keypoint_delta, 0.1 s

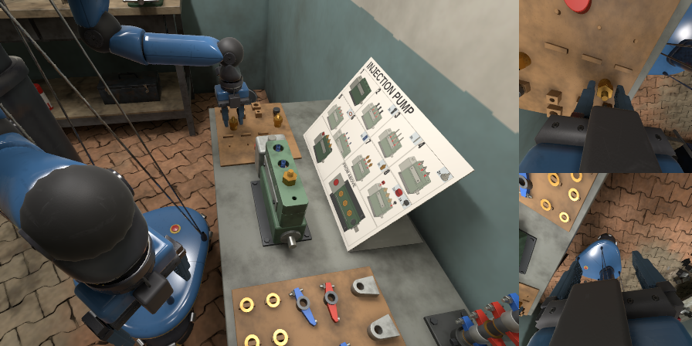R -136 409 123, 0 100 0, -56 0 -83, 94. L -70 549 728, 0 100 0, -96 0 -29, 38. Base. Camera 590, 2 74 67, 100 -3 0

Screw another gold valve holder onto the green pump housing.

R500500500 L500500500518500505482500495 B500500500
